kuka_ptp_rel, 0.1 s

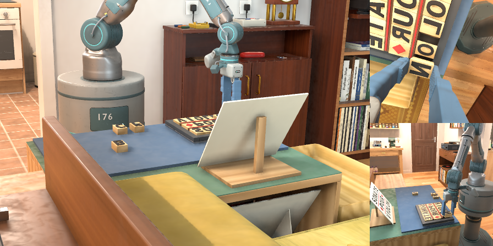R joints -48 34 109 -1 36 -49, 380 381 74, 0 -1 -100, -99 -12 0, 49. Torso joints 65. Base. Camera 2029 -358 515, -91 32 -28, 33 94 2

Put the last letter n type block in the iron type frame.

PTP_REL {A1 0.02, A2 0.47, A3 0.09, A4 -0.01, A5 -0.55, A6 -0.01}
GRIP(40.8)
